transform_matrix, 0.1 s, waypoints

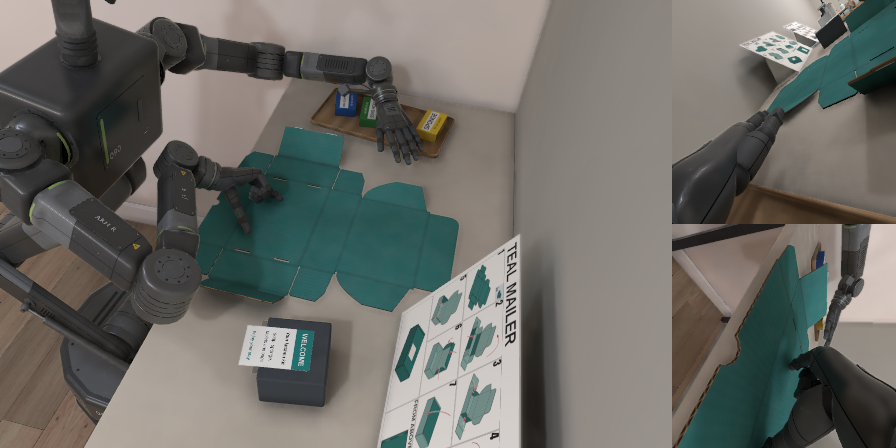R 365 63 810, 69 -15 -71, 21 98 0, 73, tips 13 -13 123, 13 106 123, 6 44 75, -10 40 66, -22 39 59. L 571 380 788, 24 -32 -92, -50 77 -39, 30, tips 55 -104 74, 26 -144 97, 4 -154 102, -18 -145 98, -40 -123 85. Base. Camera 775 -734 1674, -20 67 -71, 94 33 4
right matrix: -0.690 0.215 0.691 0.365 0.151 0.977 -0.153 0.063 -0.708 -0.001 -0.707 0.810; gripper: 0.073; thumb: 0.013 -0.013 0.123; index: 0.013 0.106 0.123; middle: 0.006 0.044 0.075; ring: -0.010 0.040 0.066; little: -0.022 0.039 0.059
left matrix: -0.835 -0.497 0.236 0.571 -0.549 0.773 -0.316 0.380 -0.025 -0.394 -0.919 0.788; gripper: 0.030; thumb: 0.055 -0.104 0.074; index: 0.026 -0.144 0.097; middle: 0.004 -0.154 0.102; ring: -0.018 -0.145 0.098; little: -0.040 -0.123 0.085
base: 0.000 0.000 0.000

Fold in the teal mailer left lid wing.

right matrix: -0.695 0.210 0.688 0.366 0.144 0.978 -0.153 0.063 -0.705 -0.007 -0.709 0.801; gripper: 0.071; thumb: 0.015 -0.013 0.123; index: 0.015 0.105 0.124; little: -0.021 0.039 0.059
left matrix: -0.842 -0.474 0.258 0.577 -0.536 0.790 -0.298 0.366 -0.063 -0.389 -0.919 0.764; gripper: 0.029; thumb: 0.055 -0.104 0.075; middle: 0.005 -0.153 0.103
